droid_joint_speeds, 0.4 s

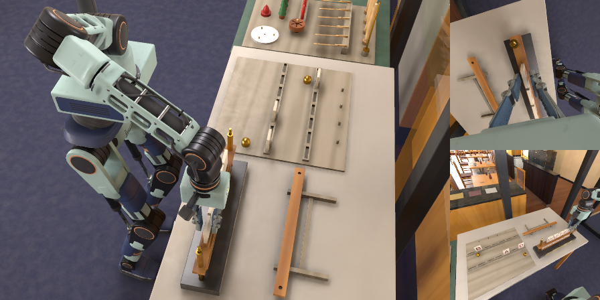R joints 83 51 58 92 -47 64 -104, 399 -384 166, -1 1 -100, -100 -2 1, 25. Torso joints 414. Base. Camera 565 -934 1145, -14 62 -77, 98 22 0

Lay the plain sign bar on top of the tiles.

[0.01, -0.05, 0.03, -0.01, 0.04, 0.04, -0.02, 0.62, 0.000, 0.000, 0.000, 0.000]
